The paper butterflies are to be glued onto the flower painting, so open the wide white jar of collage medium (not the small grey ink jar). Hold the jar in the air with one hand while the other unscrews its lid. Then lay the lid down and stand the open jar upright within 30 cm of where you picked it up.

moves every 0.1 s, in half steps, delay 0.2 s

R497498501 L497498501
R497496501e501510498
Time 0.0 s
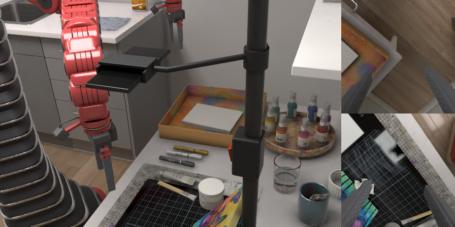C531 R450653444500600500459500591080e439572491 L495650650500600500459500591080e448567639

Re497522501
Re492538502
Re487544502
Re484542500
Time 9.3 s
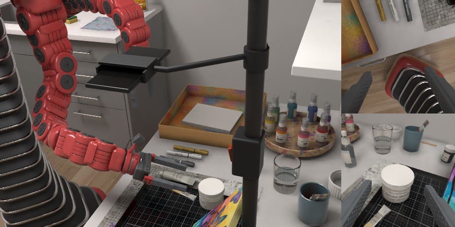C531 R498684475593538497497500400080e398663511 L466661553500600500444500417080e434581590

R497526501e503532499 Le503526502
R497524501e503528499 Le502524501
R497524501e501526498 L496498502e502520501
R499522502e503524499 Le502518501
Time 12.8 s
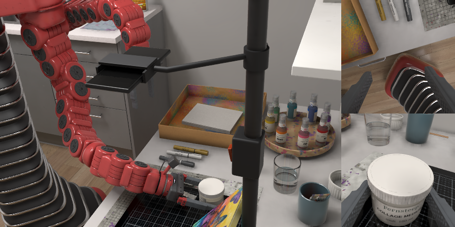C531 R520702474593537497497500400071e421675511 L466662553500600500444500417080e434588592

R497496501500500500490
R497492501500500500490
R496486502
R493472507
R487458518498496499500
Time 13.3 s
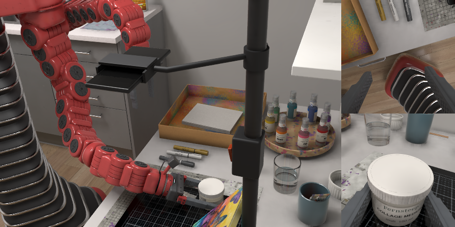C531 R520702474593538497497500400069e420675511 L466662553500600500444500417080e434588592

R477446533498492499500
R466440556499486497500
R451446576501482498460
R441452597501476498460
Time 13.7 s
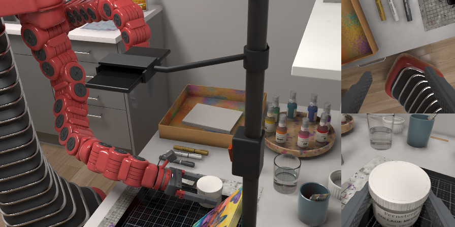C531 R518696477593538499499500400072e415672510 L466662553500600500444500417080e434588592

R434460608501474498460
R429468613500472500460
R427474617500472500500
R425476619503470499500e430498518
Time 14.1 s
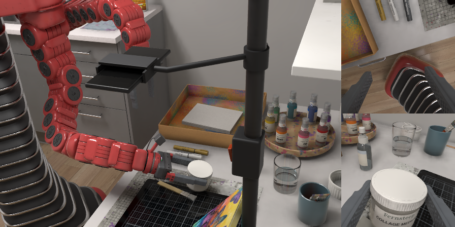C531 R509688492592537509510499401075e402671512 L465662553500600500444500417080e434588592

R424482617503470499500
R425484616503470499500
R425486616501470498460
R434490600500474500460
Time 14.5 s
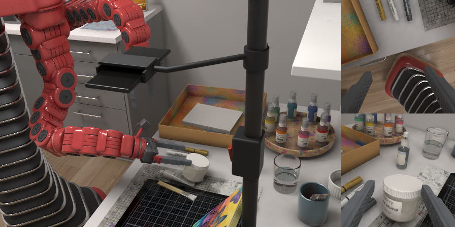C531 R498685511590537523525499403056e390671516 L465662553500600500444500417080e434588591

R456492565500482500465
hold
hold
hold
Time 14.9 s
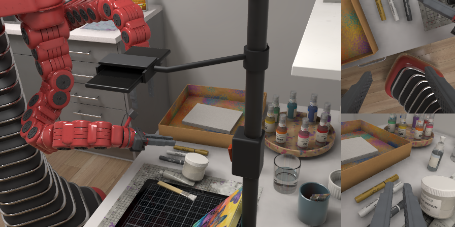C531 R488684526586538534537499407000e384671520 L465661553500600500444500417080e434588591

R498498496499500502540
R497498489498498503540
R498500476495496509540
R501500463493492512540
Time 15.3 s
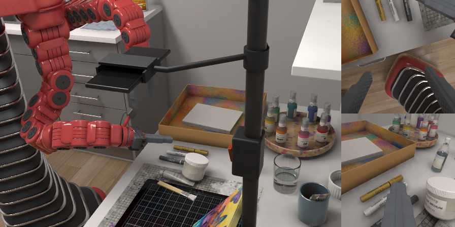C531 R488684526586538534537499407006e385671520 L465662553500600500444500417080e434588591

R503502448491490515540
R505504438490486520538
R508508425487484525500
R516508421486482527500
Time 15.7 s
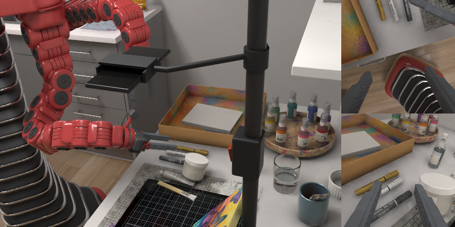C531 R488684520581545537542499409064e390667513 L465662553500600500444500417080e434588591

R520506421486482527500
R520508428489482526500
R519506441491484523500
R516504454493486519500
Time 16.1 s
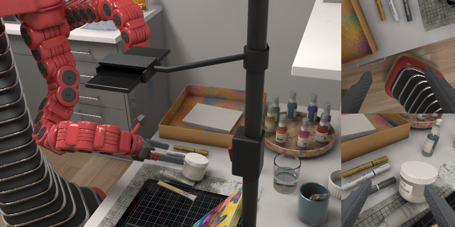C531 R491686506570558541551499414080e405660502 L466662553500600500444500417080e434588592

R513502468493490515500
R508502479494494510500
R503500488
hold
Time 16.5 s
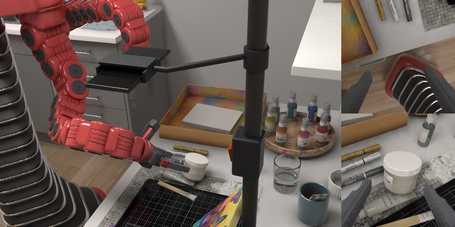C531 R494687499560566545558502418080e416653499 L466662553500600500444500417080e434588592

hold
hold
R499498502500500500500
hold
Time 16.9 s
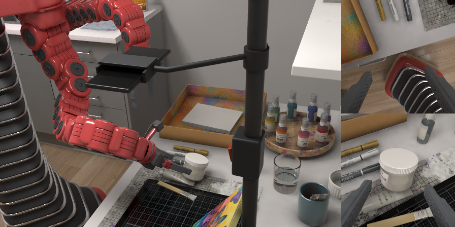C531 R495688498559568544559502419080e418652498 L466662553500600500444500417080e434588592

R501500503
R505504508
R512514514
R523528523
R535540531
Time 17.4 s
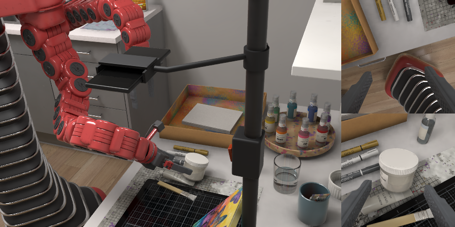C531 R496689499559568544559502419080e418653499 L465662553500600500444500417080e434588592

R543550538
R544550539
R540544534
R531534526
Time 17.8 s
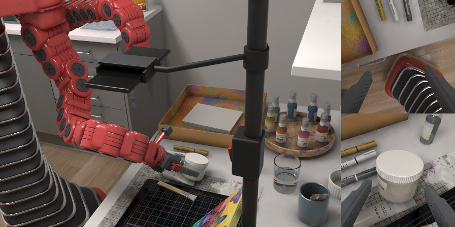C531 R502697504558568545559503419080e423658503 L466662553500600500444500417080e434588592

R521524520
R513516513
hold
hold
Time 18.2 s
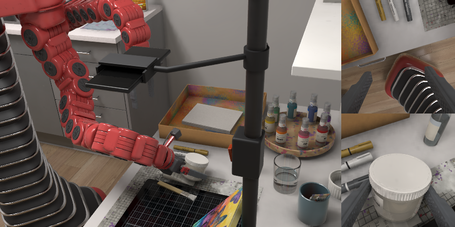C531 R507702508559568544559502419080e427661506 L466662553500600500444500417080e434588592

hold
R497498501
hold
R497498501500500500460
R497496501500500500460
R497496501500500500460
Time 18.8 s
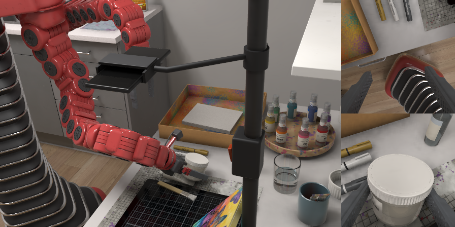C531 R508703508559568544559502419079e427662506 L466662553500600500444500417080e434588592

R497496501500500500490
R497494501500500500490
R499486502501500498490
R498476503502500497500
R493456507505500491500
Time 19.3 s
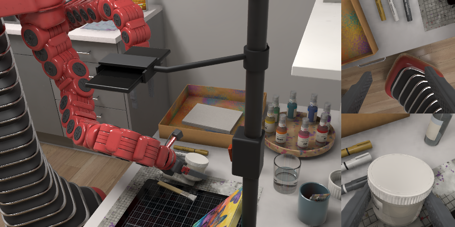C531 R508702508558568544559502419070e427661506 L466662553500600500444500417080e434588592

R488440516508500486500
R473426533511500481500
R459422552515500476500
R440432576517500475500
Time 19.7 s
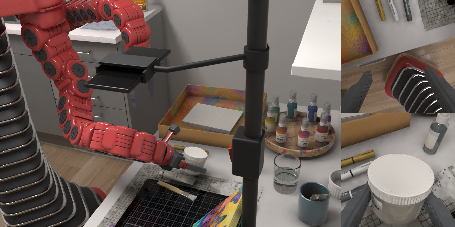C531 R506694510563563546558501419070e422661505 L466662553500600500444500417080e434588592

R426446591517498475500
R415464605515498479500
R413474608514496481500
R412480610512496484500
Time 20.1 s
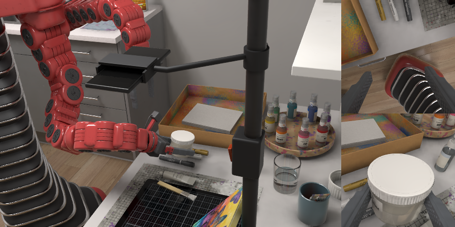C531 R496686523570551550558500418070e405667509 L465662553500600500444500417080e434588592

R410486609510496487500
R413488604509498489500
R417490597508498491500
R426494586507498493500
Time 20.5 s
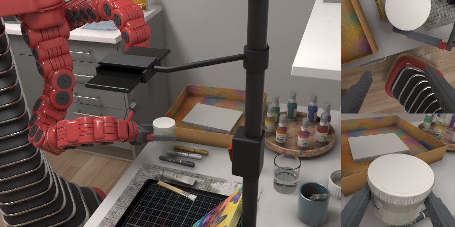C531 R482683541574543553558500419070e387672520 L465662553500600500444500417080e434588591

R438494570e439512561
R453496554503498495500e455508547
R466496536
R480496521
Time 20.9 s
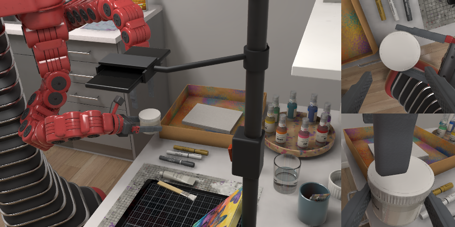C531 R471683553575539554558500419070e376675531 L465662553500600500444500417080e434588591

hold
hold
hold
L497504501e503512499
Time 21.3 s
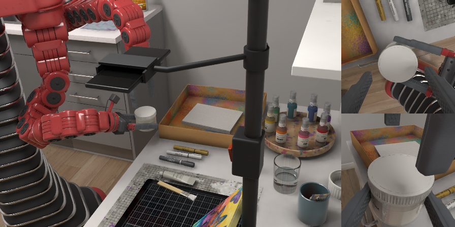C531 R469683556575538555559500419070e374675533 L465662553500600500444500417080e434589591

L497512501e505530503
L497528501e507548504
L499540502e507554504
L498546503
L498542503
